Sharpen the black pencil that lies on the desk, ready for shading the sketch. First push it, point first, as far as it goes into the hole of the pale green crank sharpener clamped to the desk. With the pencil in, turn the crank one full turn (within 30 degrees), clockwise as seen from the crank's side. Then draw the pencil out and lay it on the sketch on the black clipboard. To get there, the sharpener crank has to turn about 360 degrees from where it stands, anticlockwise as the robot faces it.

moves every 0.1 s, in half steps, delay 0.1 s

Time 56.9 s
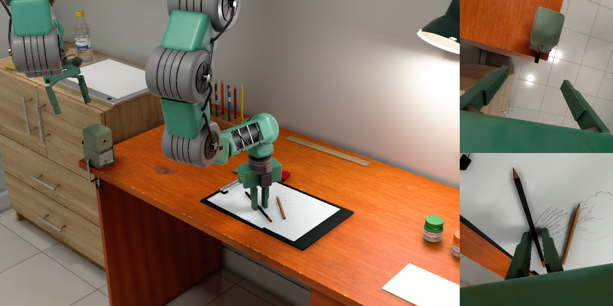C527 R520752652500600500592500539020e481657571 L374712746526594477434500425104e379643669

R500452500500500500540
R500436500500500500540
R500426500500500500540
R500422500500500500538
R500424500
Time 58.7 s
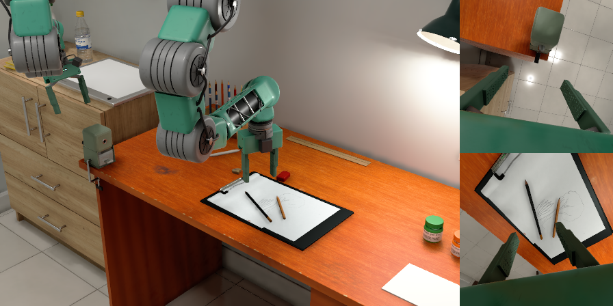C527 R520726652500600500592500539071e479652567 L374712746526594477434500425104e379643669

done
